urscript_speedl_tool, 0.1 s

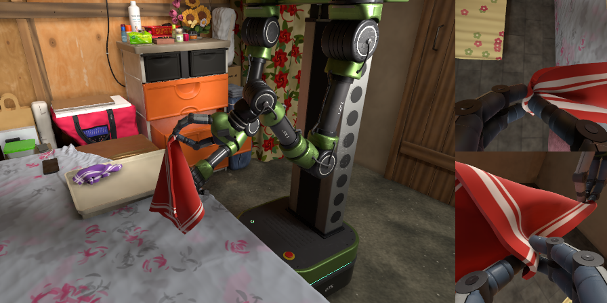R -161 506 839, -9 -64 -76, 8 -77 64, 0, tips 0 -6 146, 12 6 147, -12 6 146. L -130 307 785, -99 14 -7, 13 99 1, 0, tips 0 5 144, 12 -12 147, -12 -12 147. Base. Camera 1192, 0 41 91, 100 0 0

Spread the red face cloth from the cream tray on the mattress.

speedl(in_tool([-0.018, 0.039, -0.046, 0.05, 0.09, 0.17]), a=5) # right
rq_move(255) # right
set_thumb([0.000, 0.000, 0.000]) # right
set_index([0.000, 0.000, 0.000]) # right
set_middle([0.000, 0.000, 0.000]) # right
speedl(in_tool([0.013, 0.036, -0.024, 0.00, 0.00, 0.00]), a=5) # left
rq_move(255) # left
set_thumb([0.000, 0.000, 0.000]) # left
set_index([0.000, 0.000, 0.000]) # left
set_middle([0.000, 0.000, 0.000]) # left
set_base([0.000, 0.000, 0.00])
